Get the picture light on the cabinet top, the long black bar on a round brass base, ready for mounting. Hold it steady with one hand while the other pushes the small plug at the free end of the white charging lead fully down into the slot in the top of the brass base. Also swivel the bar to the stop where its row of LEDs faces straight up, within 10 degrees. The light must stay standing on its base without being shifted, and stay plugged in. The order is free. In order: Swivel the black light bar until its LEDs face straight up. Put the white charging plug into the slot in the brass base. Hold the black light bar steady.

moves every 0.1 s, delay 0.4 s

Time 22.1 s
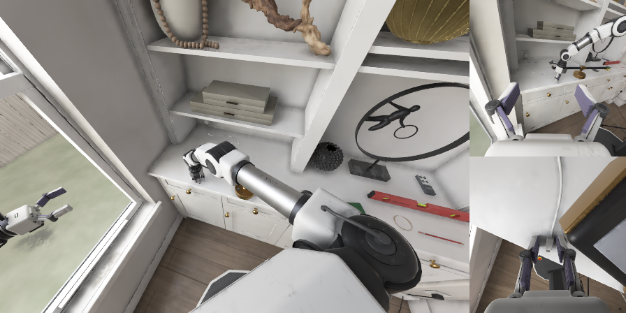C548 R447700381498600508597500524032e491597331 L350631317568507573573492433096e358569247

hold
R503501499 L502499499
R503499498
R505488495501500498500
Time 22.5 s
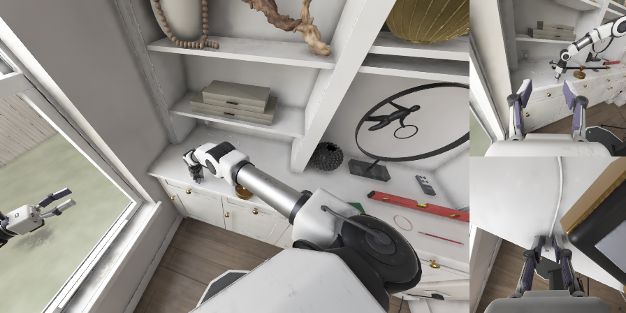C548 R447700381498600508597500524019e491597331 L350631318568507573573491433050e358569247

R508476492502501496500
R518473489504502492500
R530480485506504488500
R538486483509506487500
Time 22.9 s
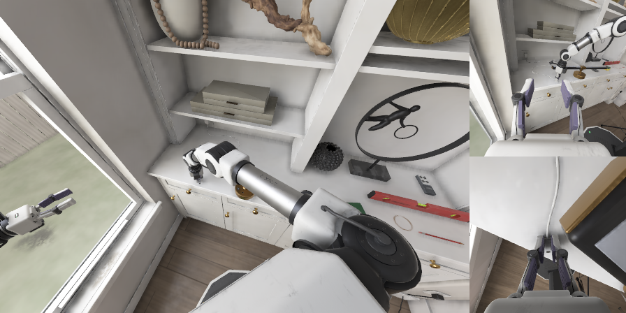C548 R447700381499600508597499524012e491596331 L350631317568507573573491433050e358569247

R541490483512506487500
R544493483515506489500
R545495484517505491500 L504500502
R543496485517503496500 L518508511496499494500
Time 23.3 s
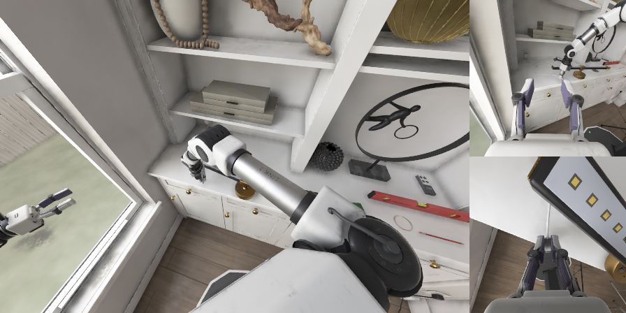C548 R456691376511598516597486520012e487580329 L350631317568507573573491433050e358569246

R538497487516501500500 L533516521492498488500
R532498488513500504500 L540520526490498486500
R527499488511498507500 L541521527490497485500
R520498487510496510500 L542522526490497485500
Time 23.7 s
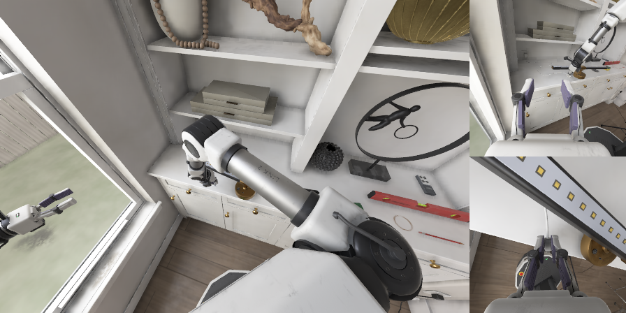C548 R473688369525590535595471507012e482569324 L351632318568506573573490433050e358569247

R513496486510494513500 L542522525490497485500
R505493489511493514500 L542521524490497485500
R500492493512493514500 L543520524490497485500
R497492498513494512500 L543520524490497485500
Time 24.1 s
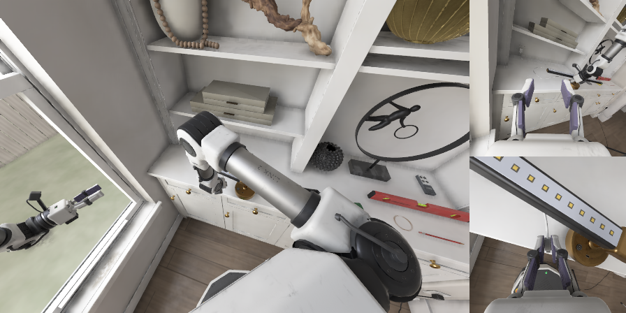C548 R485688364518584552597477504012e481565322 L367641329567502575571465438050e364573258

R496493500515495511500 L543520524490496485500
R498495500517497509500 L544521524490496485500
R501498500518499508500 L544520522490497486500
R504500499519501507500 L545519522490497486500
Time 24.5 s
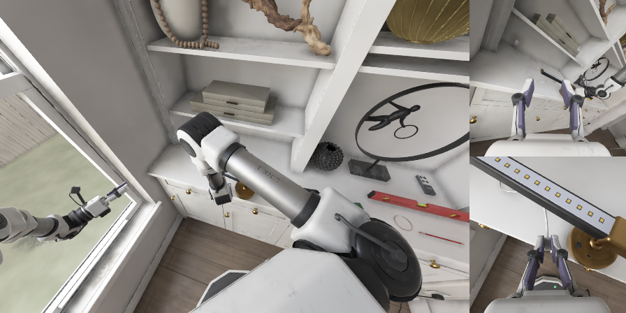C548 R486685360497576565599494511012e481565322 L384650340564499577562442447050e374579270

R506501498519502506500 L545519522490496485500
R508501497519504505500 L546519521490496485500
R509501497519505504500 L546519521490496485500
R509500497520506503500 L546518520490496485500
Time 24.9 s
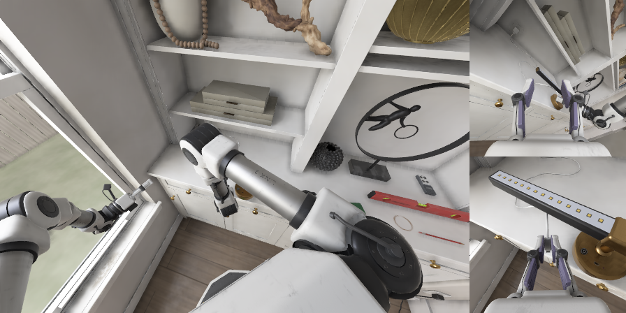C548 R485683360486557581599504515012e480573322 L402659350560497580550423460050e386586280

R509499497519507502500 L546518519489496485500
R510497496518509502500 L546517519489496486500
R510497495518510503500 L547517519490496486500
R512497493517511502500 L547516518490495485500
